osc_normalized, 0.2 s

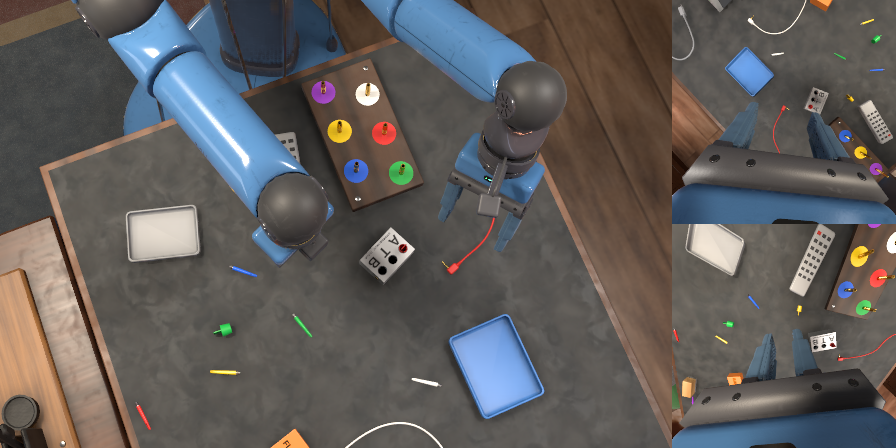R 444 200 187, -7 -6 -100, -80 60 2, 26. L 406 432 229, 44 -8 -89, -39 -91 -11, 70. Base. Camera 668 289 1293, -22 -3 -98, -14 99 0

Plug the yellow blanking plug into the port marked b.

[-0.029, 0.092, -0.024, -0.035, 0.023, -0.210, 0.45, -0.036, 0.012, 0.013, -0.015, 0.004, -0.101, -0.49, 0.000, 0.000, 0.000]
